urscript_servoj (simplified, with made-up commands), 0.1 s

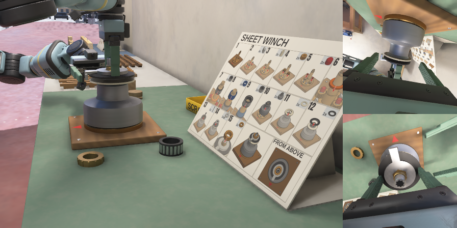R joints 137 7 -91 66 -77 97 -121, 582 -17 972, 0 0 -100, -1 100 0, 95. L joints 83 45 -48 102 119 -44 -53, 562 86 935, 20 -96 -20, 98 20 0, 110. Torso joints 321. Base. Camera 459 -929 1110, 29 92 -27, 96 -29 1
right: servoj([2.3941, 0.1255, -1.5819, 1.1483, -1.3467, 1.6911, -2.1194])
right: rq_move(35)
left: servoj([1.4399, 0.7793, -0.8310, 1.7752, 2.0746, -0.7727, -0.9196])
left: rq_move(0)
set_torso([0.321])
set_base([0.000, 0.000, 0.0000])

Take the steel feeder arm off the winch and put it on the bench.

right: rq_move(128)
set_base([0.000, 0.000, -0.0001])
